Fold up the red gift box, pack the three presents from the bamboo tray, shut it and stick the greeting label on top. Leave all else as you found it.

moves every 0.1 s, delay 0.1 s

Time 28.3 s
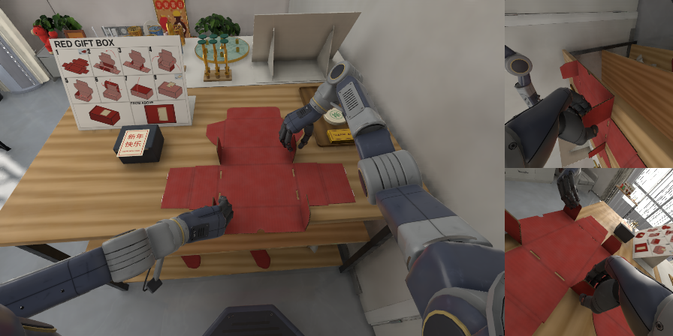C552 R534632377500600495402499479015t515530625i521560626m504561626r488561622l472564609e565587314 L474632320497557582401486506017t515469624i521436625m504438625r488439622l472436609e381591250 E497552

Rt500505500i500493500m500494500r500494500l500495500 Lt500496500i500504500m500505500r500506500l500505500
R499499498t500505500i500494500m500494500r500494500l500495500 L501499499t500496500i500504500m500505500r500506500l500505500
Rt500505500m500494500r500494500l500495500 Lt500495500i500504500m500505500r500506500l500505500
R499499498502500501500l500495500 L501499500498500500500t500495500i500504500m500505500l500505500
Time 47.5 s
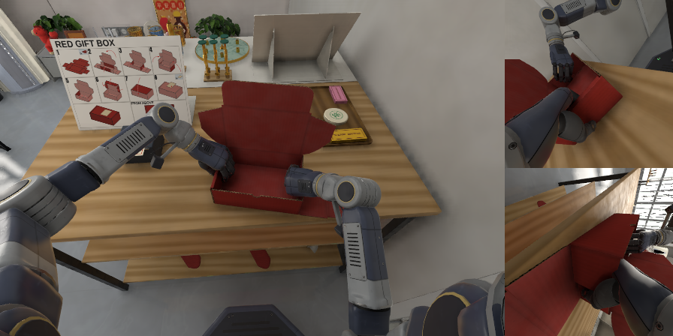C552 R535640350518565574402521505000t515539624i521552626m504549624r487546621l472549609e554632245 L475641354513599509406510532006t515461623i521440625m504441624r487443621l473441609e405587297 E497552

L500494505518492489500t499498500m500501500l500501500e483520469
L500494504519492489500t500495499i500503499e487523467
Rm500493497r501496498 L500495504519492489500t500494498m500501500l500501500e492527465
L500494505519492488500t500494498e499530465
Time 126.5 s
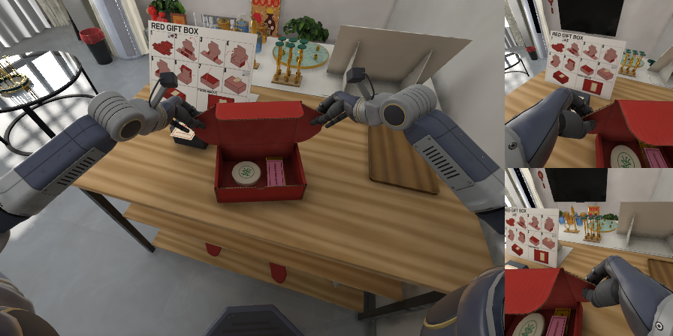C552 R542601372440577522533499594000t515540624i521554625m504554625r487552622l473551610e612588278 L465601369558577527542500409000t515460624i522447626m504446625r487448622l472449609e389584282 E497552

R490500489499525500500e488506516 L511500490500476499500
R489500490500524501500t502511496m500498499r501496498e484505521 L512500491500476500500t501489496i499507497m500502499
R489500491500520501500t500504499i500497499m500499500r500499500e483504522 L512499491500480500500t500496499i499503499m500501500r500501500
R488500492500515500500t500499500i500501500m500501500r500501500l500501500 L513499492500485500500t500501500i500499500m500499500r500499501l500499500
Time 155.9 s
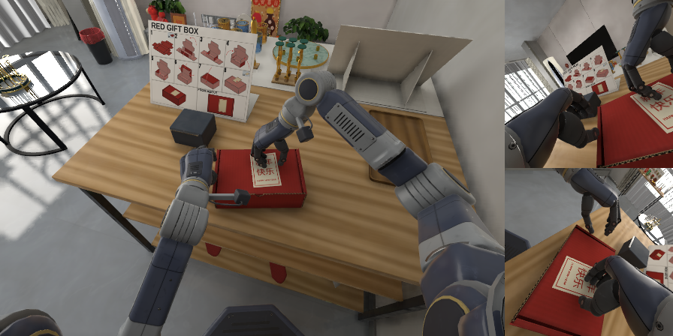C552 R514622351517598494402518508030t515524624i521569626m504570625r487570622l472572609e584590306 L473620346507583555514554417028t515474624i521431625m504431625r487431621l473428609e446631234 E497552

R502506476 L500513499
R501507477m501509503 L500512501t499505501
R500507478 Lt499509502
R499507479m502508503 Lt498511502
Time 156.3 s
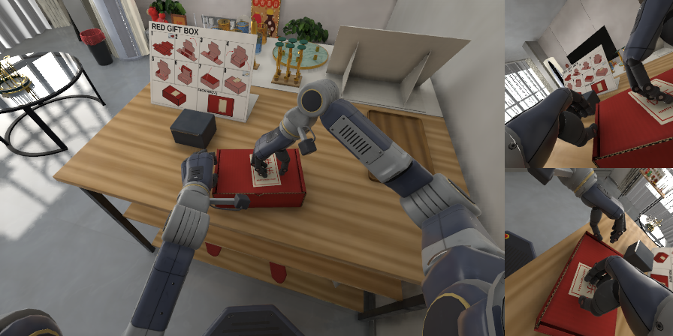C552 R514622344517598494402518508031t515524624i521569626m504572626r487570622l472572609e586593304 L473622346507583555514554417021t516467622i521431625m504431625r487431621l473428609e446631233 E497552

R493506483m502507503 Lt498514503
R487505490 Lt498515503
R486504503m501508503e490494510 Lt498517503
R488503515m500510503e489489513 Lt498519503
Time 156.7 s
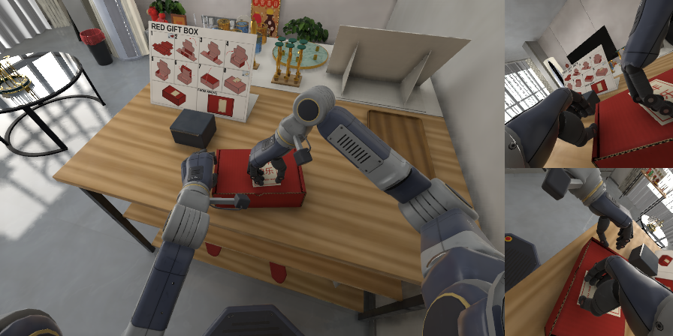C552 R509623339518598493402519508029t515524624i521569626m505568626r487570622l472572609e585594304 L473622346507583555514554417022t516468622i521431625m504431625r487431621l473428609e446631233 E497552

R493503524 Lt497520503
R497503529499500499500m500511503 Lt497521503
R500504531m499510502 Lt497522503
R502504531 Lt496524503
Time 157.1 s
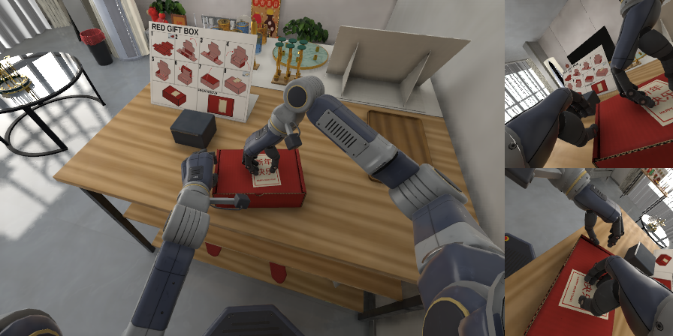C552 R508622349518598492402519507030t515524624i521569626m506569626r487570622l472572609e581591308 L473622346507583556515554417023t516469623i521431625m504431625r487431621l473428609e446631233 E497552

R506505527 Lt496525503
R512505521m498509503 Lt496526503
R521505512m498508503 Lt496527502
R527505504 Lt495528502
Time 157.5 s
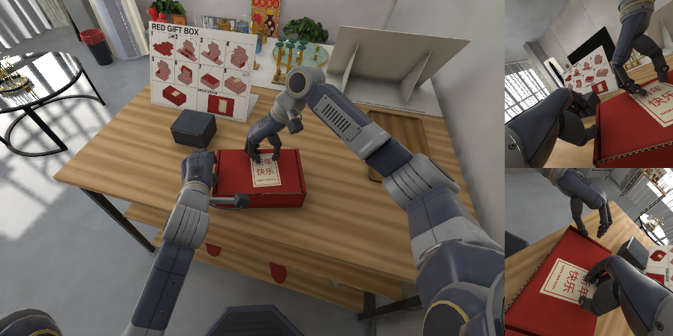C552 R512622359518598492402518507033t515524624i521569626m505575625r487570622l472572609e579588311 L473621346507583556515555418024t517470624i521431625m504431625r487431621l473428609e446631233 E497552

R526506495m498503503 Lt495529501
R521507487m499499502e517506489 Lt494530501
R513508478m499497502e517508487 Lt494531501
R506507471m500496501
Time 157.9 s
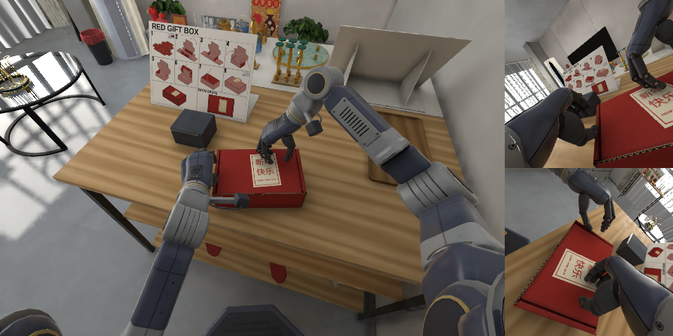C552 R519622355517598493402517508033t515524624i521569626m503576626r487570622l472572609e584589307 L473621346507582556515555418025t516471624i521431625m504431625r487431621l473428609e446631233 E497552

R503506468m501498501 Lt494532500
R501505468m501500501
R501501471m501502502 Lt494532499
R501495476m501503502 L500512499
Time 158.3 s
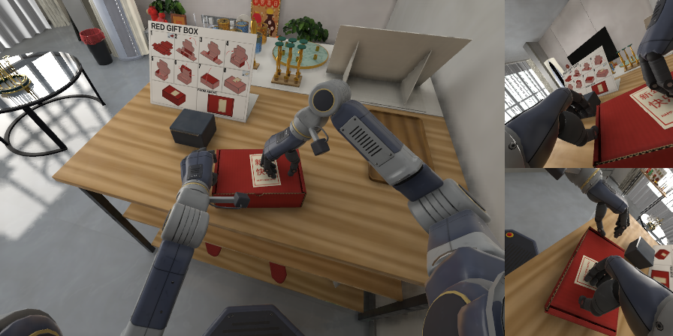C552 R520622341518598493402519508030t515524624i521569626m503569626r487570622l472572609e590595299 L473621346507582556515555418026t515472624i521431625m504431625r487431621l473428609e446631233 E497552

R501485486 L500507499t494532500
R505476494m501500499e506487504 L499500499
R520474498m500499498 L498490498t495530500
R536476499 L494481498
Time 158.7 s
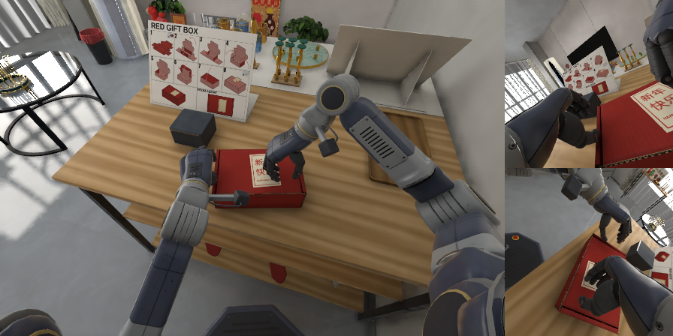C552 R522615337519598492402519507031t515524624i521569626m504571627r487570622l472572609e592593299 L473619346507583555515554417036t514482625i521431625m504431625r487431621l473428609e445632234 E497552

R549478500m500499499e525489485 L482472498t497514498
R555479501e532479481 L469466498t501490501
R557480501e536469478 L464467498t504477501
R556481500e532469478 L466472498t504476500
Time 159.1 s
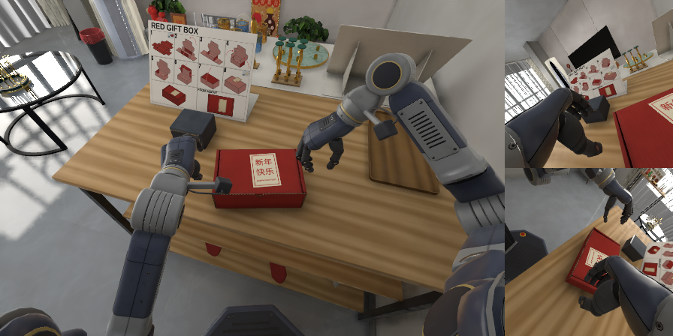C552 R547605337519598492402519507030t515524624i521569626m504569625r487570622l472572609e607583290 L461605346507584555515553417046t512492625i521431625m504431625r487431621l473428609e443632243 E497552

R549483500e525472480 L479483499
R538487501e517480484 L491494499
R521493500 Lt501497500
R506498499 L499500499
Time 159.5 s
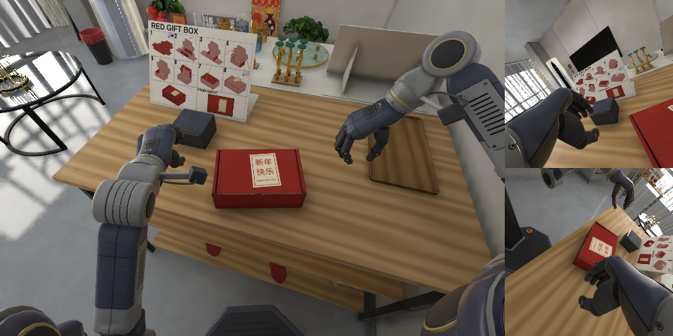C552 R564599338518598492402519507030t515524624i521569626m504569625r487570622l472572609e614574283 L456601345506584555514553417031t515477624i521431625m504431625r487431621l473428609e441632247 E497552

hold
hold
hold
hold
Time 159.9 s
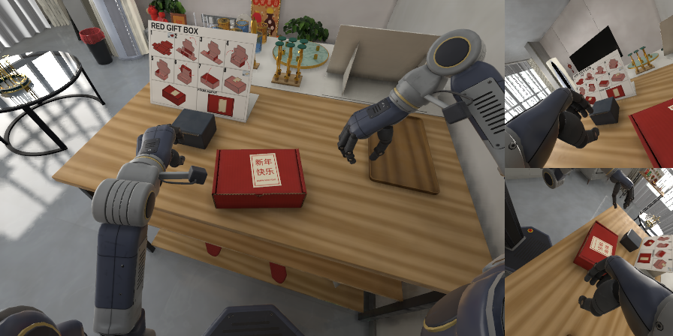C552 R564599338519598491402520507030t515524624i521569626m504569625r487570622l472572609e615574283 L456601346506584555514553417030t515475624i521431625m504431625r487431621l473428609e441632247 E497552

L500500498
R499499499 L500499497
hold
L499500498
hold
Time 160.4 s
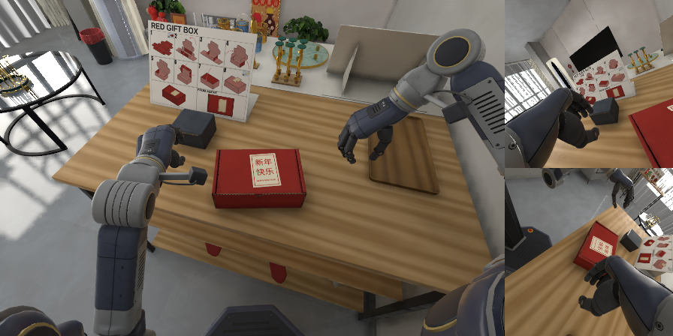C552 R564599338519598491402520507030t515524624i521569626m504569625r487570622l472572609e615574283 L456601345506584555514553417029t515475624i521431625m504431625r487431621l473428609e441632247 E497552

hold
hold
hold
hold
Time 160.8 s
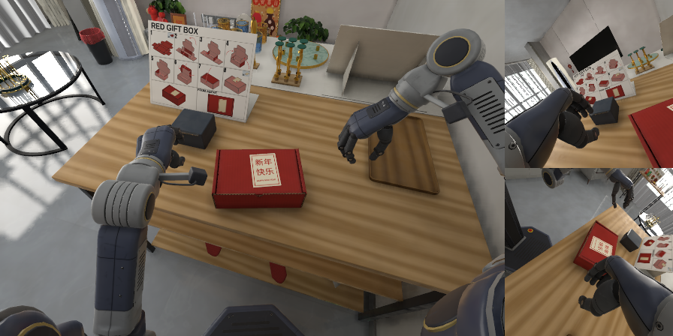C552 R564599338519598491402520507030t515524624i521569626m504569625r487570622l472572609e614574283 L456601345506584555514553417029t515475624i521431625m504431625r487431621l473428609e441632247 E497552

hold
hold
hold
hold
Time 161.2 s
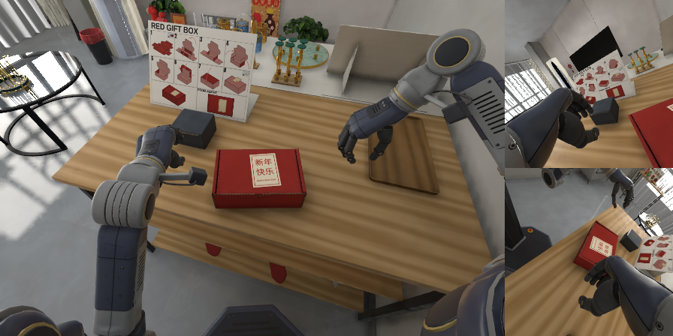C552 R564599338519598491402520507030t515524624i521569626m504569625r487570622l472572609e614574283 L456601345506584555514553417029t515475624i521431625m504431625r487431621l473428609e441632247 E497552

done
